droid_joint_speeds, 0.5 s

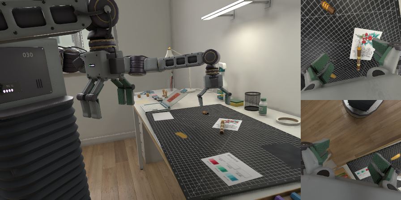R joints 94 22 -83 91 94 -98 70, 548 5 222, 0 0 -100, 0 100 0, 112. L joints 69 56 -59 55 78 -91 -71, 668 576 94, 7 -9 -99, 91 41 3, 112. Torso joints 254. Camera 887 -327 346, -53 82 -22, 84 53 -8

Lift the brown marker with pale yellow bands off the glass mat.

[0.00, 0.00, 0.00, 0.00, 0.00, 0.00, 0.00, 0.00, 0.09, -0.25, -0.09, -0.26, -0.14, -0.02, -0.28, 0.00, 0.000]
